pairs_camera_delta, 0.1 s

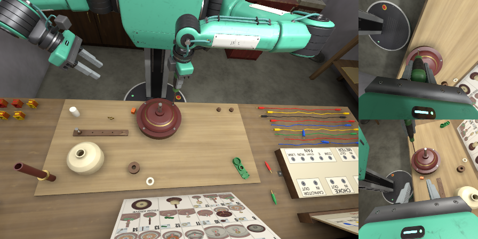R -279 -169 555, 56 38 74, 7 87 -49, 44. L -8 -148 648, -15 49 86, 31 85 -43, 29. Base. Camera 694, 15 -49 -86

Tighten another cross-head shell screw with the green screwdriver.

R: position x=+0 y=+0 z=+0 | L: position x=+0 y=+0 z=+3 rotation rx=-4.7 ry=+14.5 rz=+24.7 grip=-29 | base forward=+0 left=+0 turn_left=+0.0
